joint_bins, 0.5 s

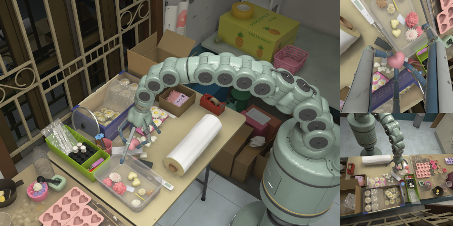R joints 19 21 -2 10 5 21 27, 670 -167 884, 22 -1 -98, 70 -69 17, 40, tips 0 -26 191, 106 -34 188, 15 21 191, -16 22 191, -120 -39 181. Torso joints 104. Camera 659 782 1977, -10 -71 -70, -99 12 2

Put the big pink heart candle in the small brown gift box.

147 113 140 149 118 115 29 35 128 128 128 126 128 129 128 128 127 128 128 128 131 129 130 128
